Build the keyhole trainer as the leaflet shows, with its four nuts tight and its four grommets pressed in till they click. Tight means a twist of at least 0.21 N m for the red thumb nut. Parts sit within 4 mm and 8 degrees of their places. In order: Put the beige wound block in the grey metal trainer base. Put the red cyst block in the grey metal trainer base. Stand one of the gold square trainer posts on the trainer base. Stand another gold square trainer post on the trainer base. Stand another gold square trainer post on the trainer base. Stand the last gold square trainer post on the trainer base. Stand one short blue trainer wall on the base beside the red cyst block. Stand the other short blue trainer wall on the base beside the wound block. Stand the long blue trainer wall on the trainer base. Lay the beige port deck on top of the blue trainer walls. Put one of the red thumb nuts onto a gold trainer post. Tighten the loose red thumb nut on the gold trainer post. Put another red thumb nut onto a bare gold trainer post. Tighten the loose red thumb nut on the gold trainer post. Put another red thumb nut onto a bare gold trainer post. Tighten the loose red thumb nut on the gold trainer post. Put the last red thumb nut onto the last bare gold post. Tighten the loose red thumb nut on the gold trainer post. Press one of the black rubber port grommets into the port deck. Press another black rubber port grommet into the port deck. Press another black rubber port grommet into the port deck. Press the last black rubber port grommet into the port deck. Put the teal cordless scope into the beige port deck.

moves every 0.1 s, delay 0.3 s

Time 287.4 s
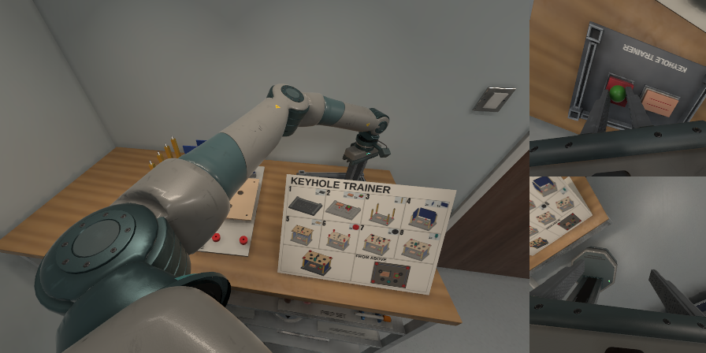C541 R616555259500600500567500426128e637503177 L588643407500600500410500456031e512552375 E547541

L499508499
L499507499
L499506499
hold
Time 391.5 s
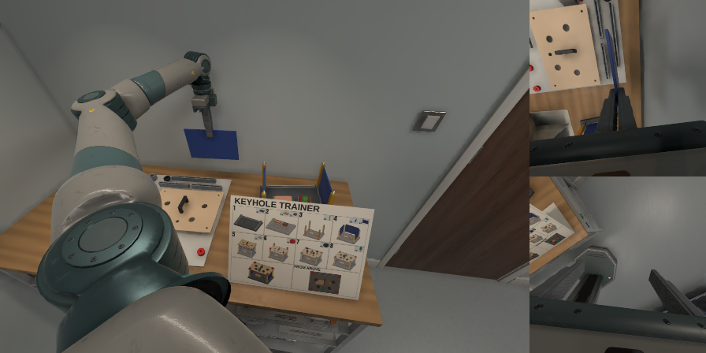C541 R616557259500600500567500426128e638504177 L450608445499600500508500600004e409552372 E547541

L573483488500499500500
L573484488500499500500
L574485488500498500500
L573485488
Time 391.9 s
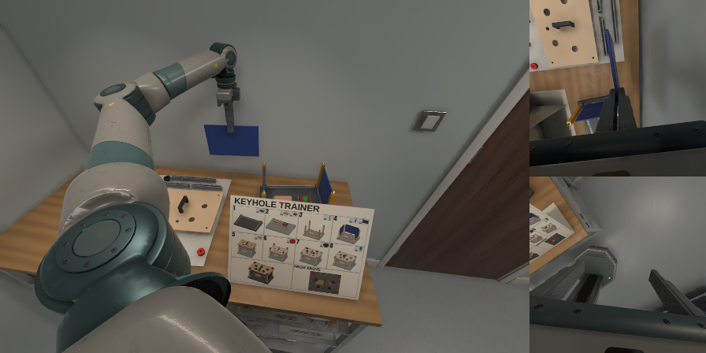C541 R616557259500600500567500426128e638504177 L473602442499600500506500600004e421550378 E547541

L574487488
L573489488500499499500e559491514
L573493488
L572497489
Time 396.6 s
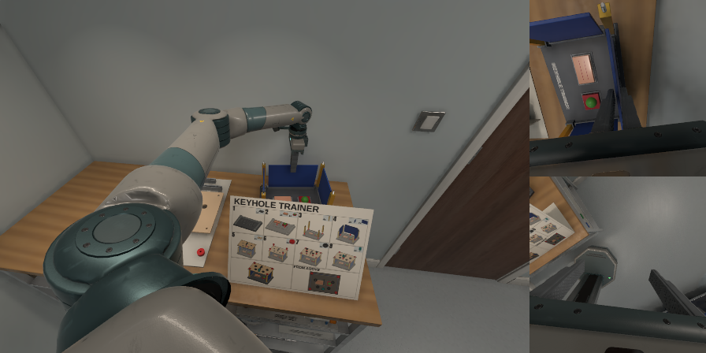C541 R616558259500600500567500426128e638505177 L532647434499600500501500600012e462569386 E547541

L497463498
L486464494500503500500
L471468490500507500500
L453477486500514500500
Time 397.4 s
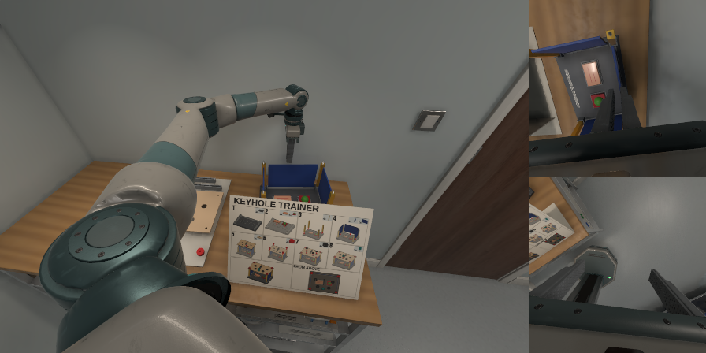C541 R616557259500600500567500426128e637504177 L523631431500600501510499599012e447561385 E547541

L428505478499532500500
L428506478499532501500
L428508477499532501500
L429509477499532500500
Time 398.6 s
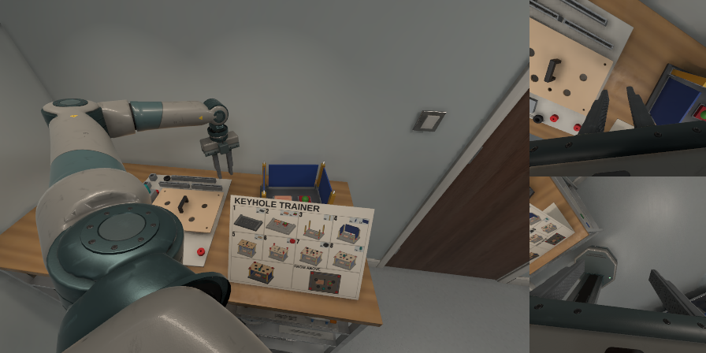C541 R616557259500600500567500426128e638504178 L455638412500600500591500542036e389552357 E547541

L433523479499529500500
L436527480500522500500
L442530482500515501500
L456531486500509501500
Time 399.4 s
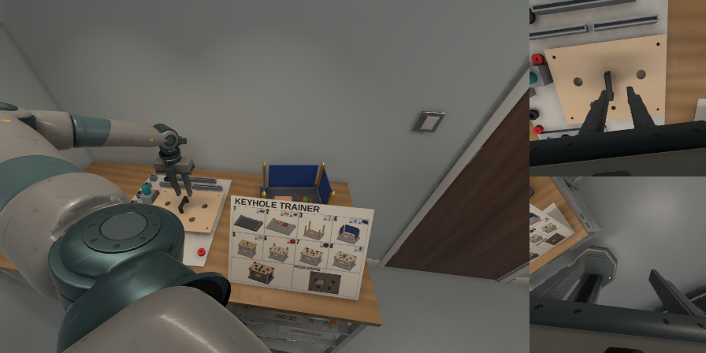C541 R616558259500600500567500426128e639505178 L416655402500600500600500491036e375546340 E547541

hold
hold
hold
L500505500
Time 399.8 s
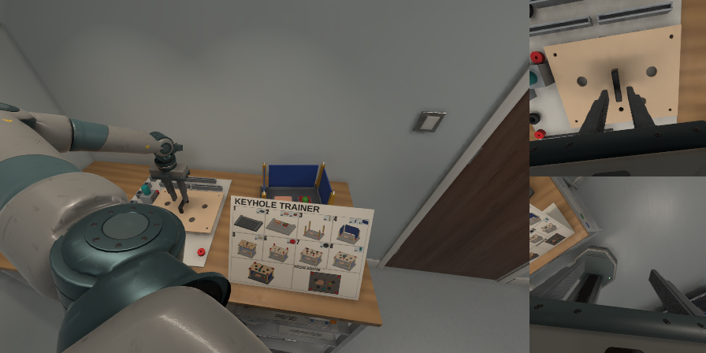C541 R616558259500600500567500426128e639505178 L413659401500600500600500490036e375546340 E547541

L500511500499501500500e503507505
L500518500
L500521500
L500519499
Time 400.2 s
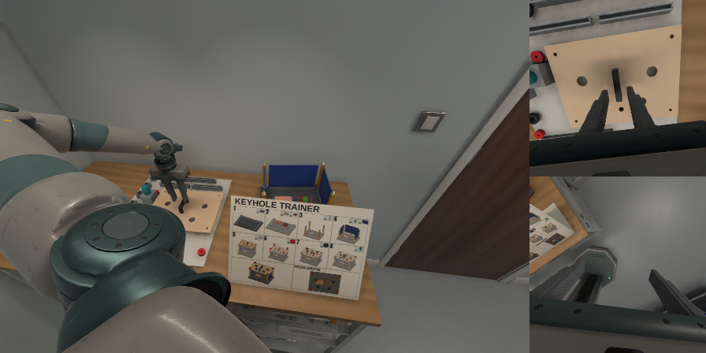C541 R616558259500600500567500426128e639505178 L413660401500600500600501490036e375547341 E547541

L499515499
L500510499
L500506499
hold
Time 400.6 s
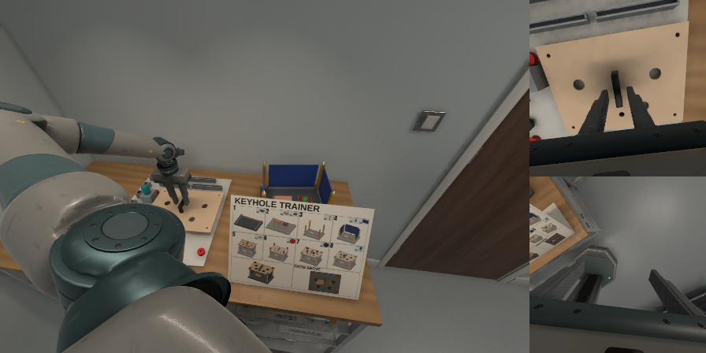C541 R616557259500600500567500426128e639504178 L413666401500600499599500489036e377548343 E547541

hold
hold
L499499498501500499464
hold
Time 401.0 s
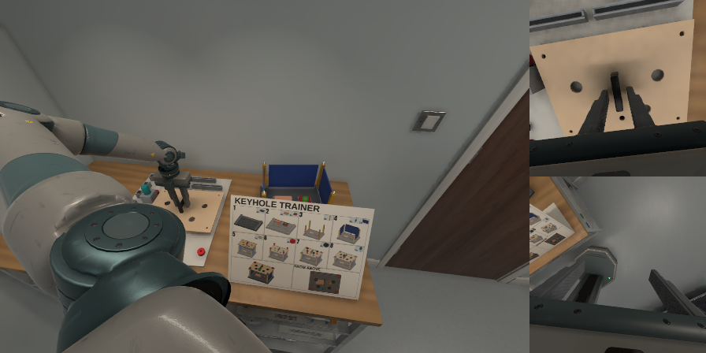C541 R616557259500600500567500426128e639504178 L413668401500600499599500489036e378549344 E547541

hold
L500499499500500500500
hold
hold
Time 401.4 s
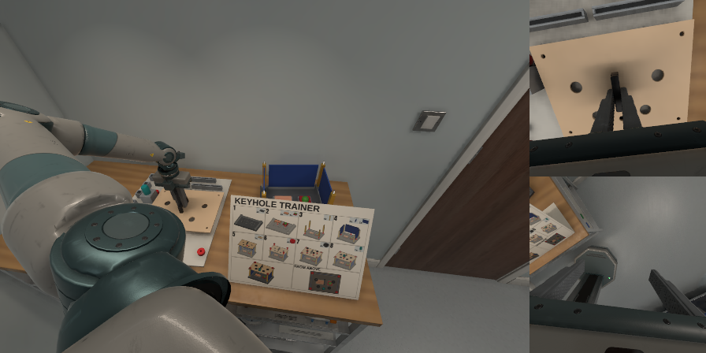C541 R616557259500600500567500426128e639504178 L413668401500600500599500489013e377549344 E547541

hold
L500490499
L500481499
L501468499
L503458499
L510446499500499500500e489493483
L518438500
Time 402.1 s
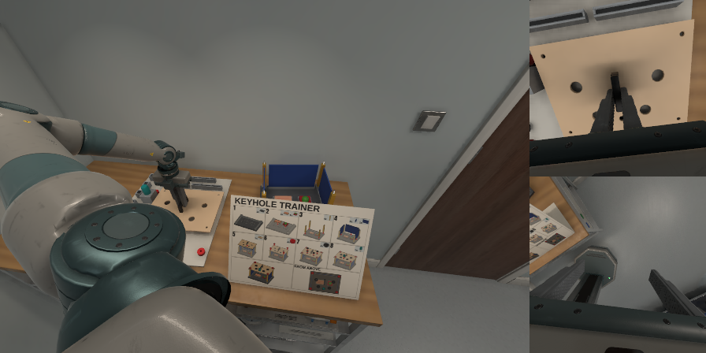C541 R616557259500600500567500426128e639504177 L413666401500600500599500489013e376547342 E547541

L530436502
L540440502500498500500
L551447503
L558454504
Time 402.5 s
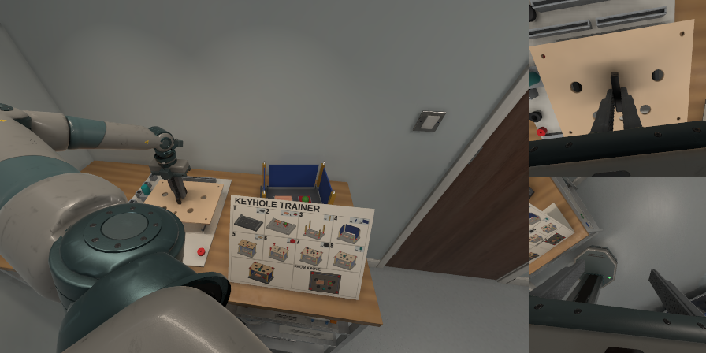C541 R616557259500600500567500426128e639505178 L417649401500600500600500490013e374545338 E547541

L563461504500499500500
L567468505501498499500
L570474504
L571478505500498499500
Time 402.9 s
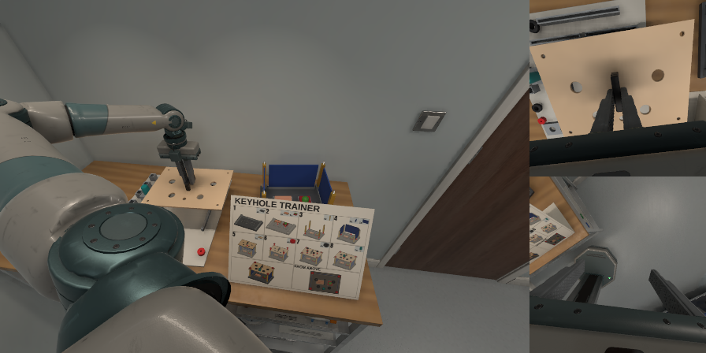C541 R616557259500600500567500426128e639505178 L433633403499600499600500492013e378546344 E547541

L572482505
L573485505500499500500
L574488505501499500500
L574490504501498500500
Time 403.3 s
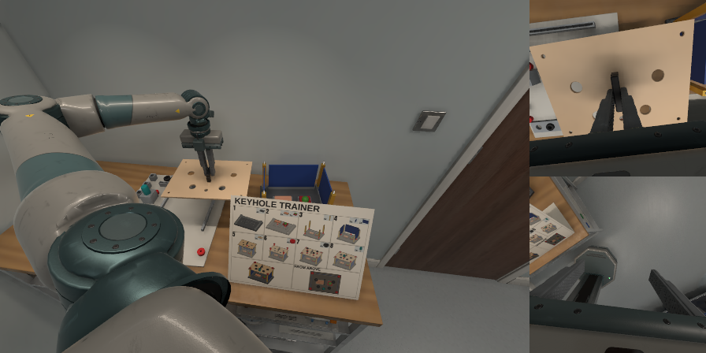C541 R616557259500600500567500426128e638504178 L455625405500600500600500494013e388550356 E547541

L574492504e557514540
L574493504e561512537
L574494505500499499500e563510534
L575496504500499499500e566510531
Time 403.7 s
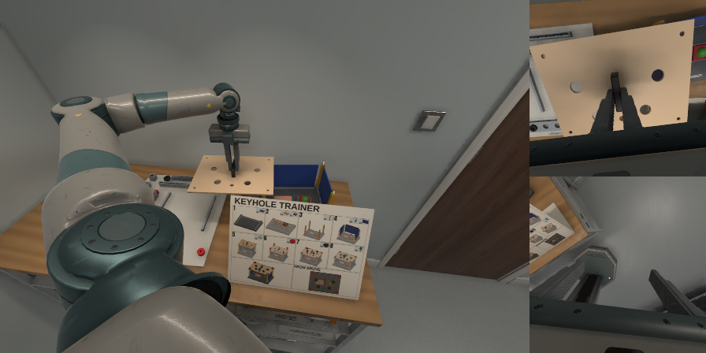C541 R616557259500600500567500426128e638504177 L478622407499600500600501496013e405556369 E547541

L575498504500498499500e569508528
L574500504e570509524
L571501504501499500500e570509520
L567503504e565509515
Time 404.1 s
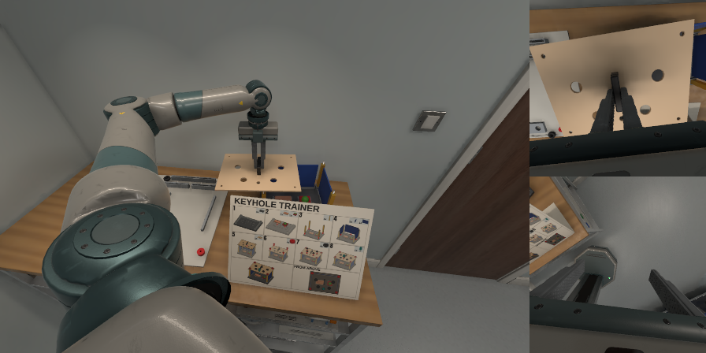C541 R616557259500600500567500426128e638504177 L502622409500600499600500498013e425559380 E547541

L555506503e554509510
L542507501e541506506
L525505500
hold
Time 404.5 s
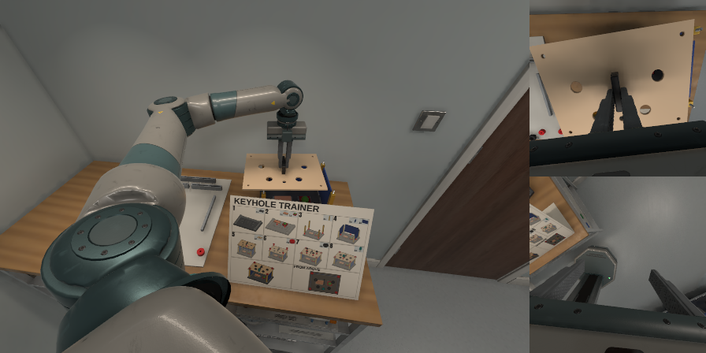C541 R616557259500600500567500426128e638504177 L524623410499600499600501499013e445562385 E547541

hold
hold
hold
hold
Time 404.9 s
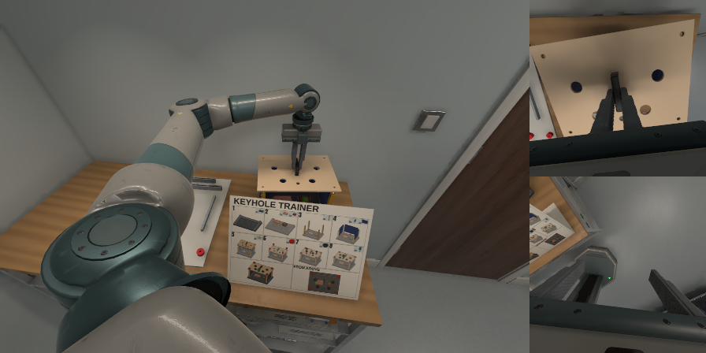C541 R615557259500600500567500426128e638504177 L532625411500600500600500499013e451563386 E547541

L500500499
L500502500
L500504500501500499500
L500505499
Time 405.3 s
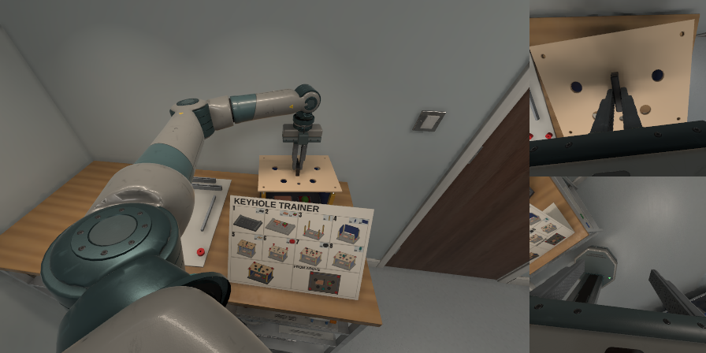C541 R616557259500600500567500426128e638504177 L532626411500600500600500499013e451563386 E547541

L499506498
L499507498
L499508499
L500509499
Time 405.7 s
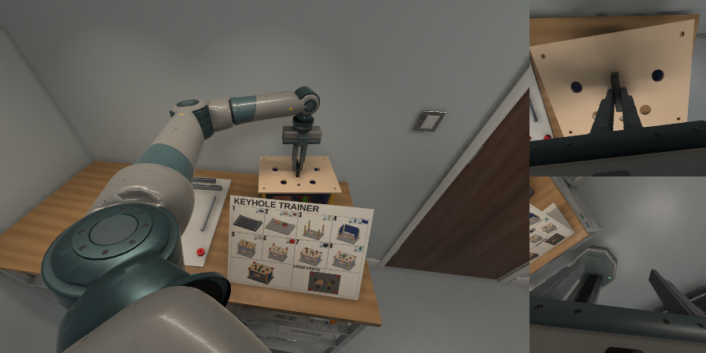C541 R616557259500600500567500426128e638504177 L533628411501600500600499499013e451564385 E547541

L500508499
L500506498
L499503498
hold
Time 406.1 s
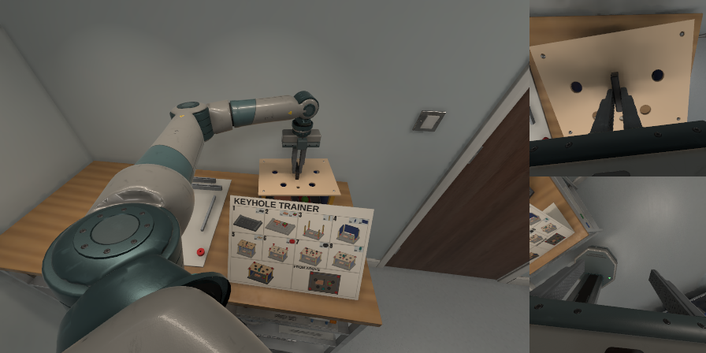C541 R616557259500600500567500426128e638504177 L533632411501600500600499499013e450565385 E547541

hold
hold
hold
L500501499500500500514
hold
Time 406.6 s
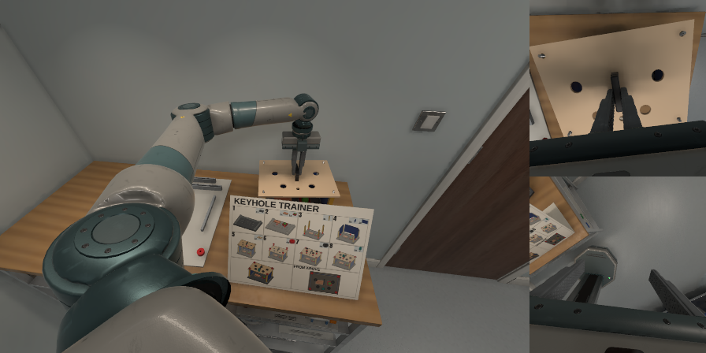C541 R616557259500600500567500426128e638504177 L532633411500600500600500499013e451566386 E547541

hold
L500499499
hold
hold
L500489499
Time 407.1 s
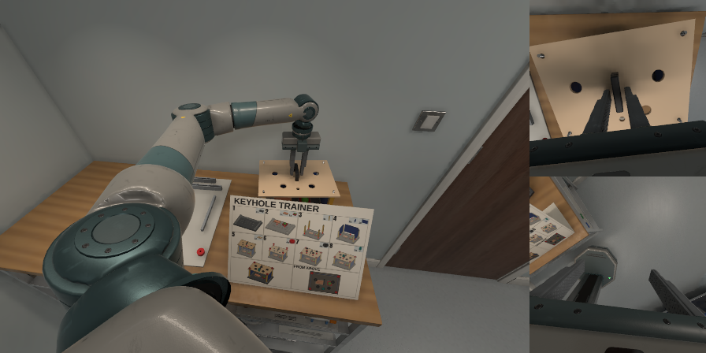C541 R616557259500600500567500426128e638504177 L533633411500600500600500499027e451566385 E547541

L499480499
L494472499
L486470500
L471475500
L455483500
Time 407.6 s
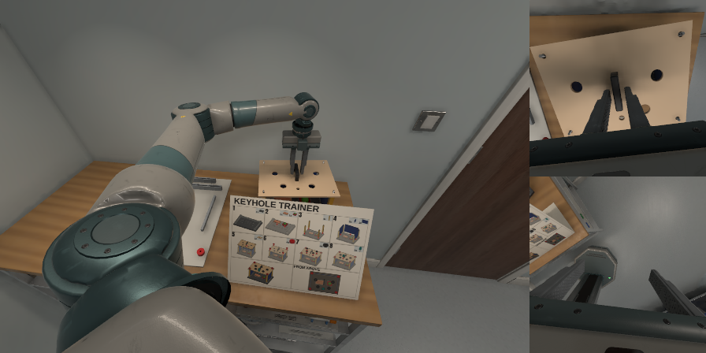C541 R616557259500600500567500426128e638504177 L533630411500600500600500499027e451564386 E547541

L442495497500501500500
L434503494
L431510489
L432513485500501500512
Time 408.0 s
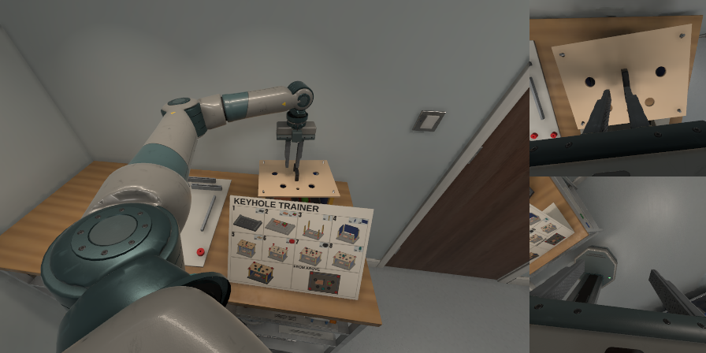C541 R616557259500600500567500426128e638504177 L523623412500600500600500499027e439561384 E547541

L433517480
L436519477500502500500
L438521472
L439522469
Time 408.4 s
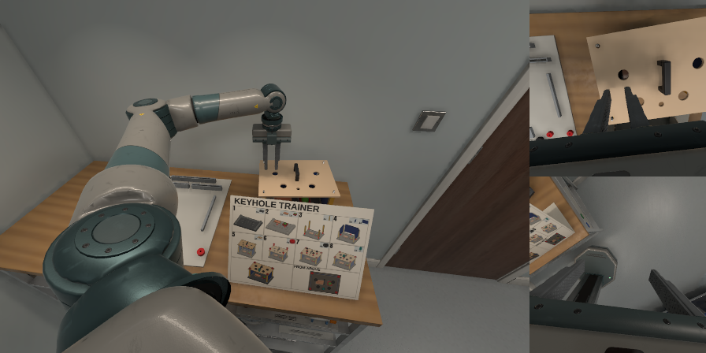C541 R616557259500600500567500426128e638504177 L502626409501600501600499498039e419560377 E547541

L442524465499501501500
L444525462
L448526459499501500500
L450527456e461482466
